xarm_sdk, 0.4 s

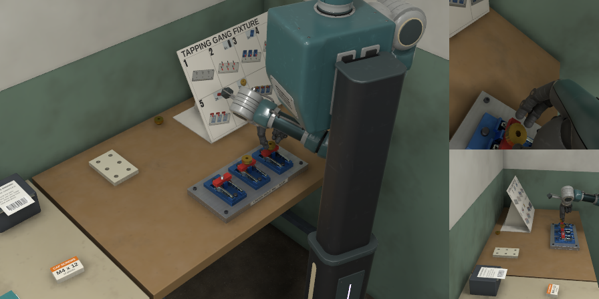R 338 -29 89, 3 -5 -100, 30 -95 6, 27, tips 9 25 124, 24 69 125, 6 65 124, -10 43 56, -22 42 51. Base. Camera -883 628 1159, 72 -30 -62, -39 -92 0
arm.set_servo_cartesian([338.5, -29.4, 89.5, 176.7, -0.8, 17.5])
arm.set_gripper_position(240)
arm.move_thumb(9.5, 24.9, 123.9)
arm.move_index(23.6, 68.8, 124.8)
arm.move_middle(5.9, 65.1, 124.4)
arm.move_ring(-9.9, 43.4, 55.8)
arm.move_little(-21.8, 41.6, 51.1)
base.move(0.0, 0.0, 0.0)

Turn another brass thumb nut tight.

arm.set_servo_cartesian([338.3, -28.6, 97.7, 176.8, -0.8, 33.8])
arm.set_gripper_position(339)
arm.move_thumb(14.5, 19.8, 123.9)
arm.move_index(23.6, 73.6, 124.8)
arm.move_middle(5.8, 73.7, 124.4)
arm.move_ring(-9.9, 41.7, 62.0)
arm.move_little(-21.4, 40.1, 55.5)
